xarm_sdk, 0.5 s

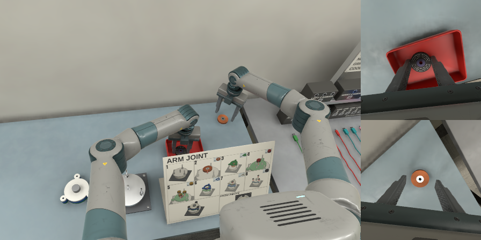R 740 -365 46, 0 0 -100, -77 -63 0, 77. L 613 -100 17, 0 0 -100, -27 -96 0, 53. Base. Camera 59 170 1079, 54 -24 -80, -29 -95 9
right.set_servo_cartesian([739.7, -365.2, 45.9, 179.9, 0.3, -50.7])
right.set_gripper_position(508)
left.set_servo_cartesian([612.6, -100.3, 17.4, -180.0, 0.0, -15.6])
left.set_gripper_position(351)
base.move(0.0, 0.0, 0.0)

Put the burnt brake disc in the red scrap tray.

right.set_servo_cartesian([739.8, -365.4, 45.8, 179.9, 0.3, -50.7])
left.set_servo_cartesian([612.4, -101.0, 17.3, -179.9, 0.1, -15.6])
left.set_gripper_position(432)
base.move(0.1, -0.1, 0.0)
